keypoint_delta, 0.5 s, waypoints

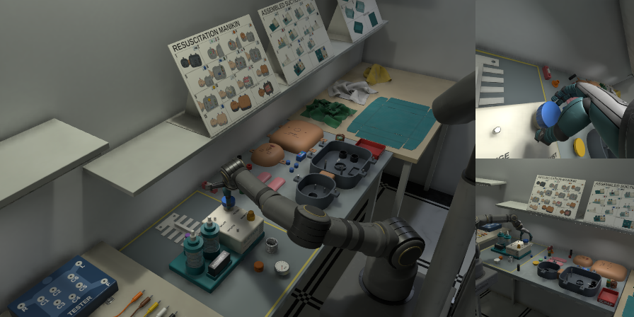R -37 896 1110, 0 100 -2, -8 2 100, 59, tips 13 3 104, 20 75 105, 5 75 105. Base. Camera 1018, 0 55 84, 100 0 0

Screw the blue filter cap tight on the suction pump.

R501501498565500555439499452t500500500i500500500m500500500 B500500500
